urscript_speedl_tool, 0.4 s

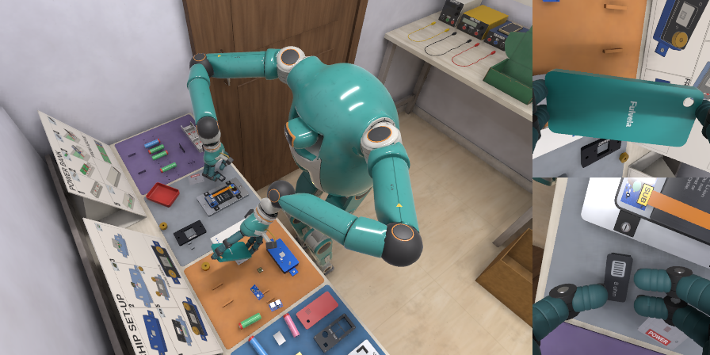R -179 970 812, 4 100 4, -53 5 -84, 19, tips 0 -19 129, 12 17 131, -12 17 131. L -92 878 443, -55 79 -28, -64 -61 -47, 120, tips 0 70 145, 12 -66 147, -12 -68 148. Base. Camera 1008, 0 78 63, 100 0 0

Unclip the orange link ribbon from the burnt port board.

speedl(in_tool([0.032, 0.007, -0.014, 0.01, 0.01, -0.64]), a=5) # right
rq_move(230) # right
set_thumb([0.000, 0.004, -0.001]) # right
set_index([0.000, -0.003, -0.001]) # right
set_middle([0.000, -0.003, -0.001]) # right
speedl(in_tool([0.000, 0.000, 0.000, 0.00, 0.00, 0.00]), a=5) # left
rq_move(44) # left
set_thumb([0.000, 0.000, 0.000]) # left
set_index([0.000, 0.000, 0.000]) # left
set_middle([0.000, 0.000, 0.000]) # left
set_base([0.000, 0.000, 0.000])
